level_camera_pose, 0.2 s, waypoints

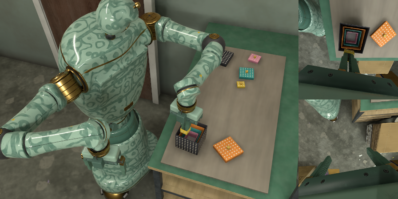R -207 931 531, 1 100 0, 98 -1 -21, 110. L 74 971 719, 0 100 -2, 83 -1 -56, 6. Camera 1121, -5 74 67, 100 7 0
R448733383501600500598499479110 L519743430500600498583499444006

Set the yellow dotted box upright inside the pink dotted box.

L524744436500600499587499451010
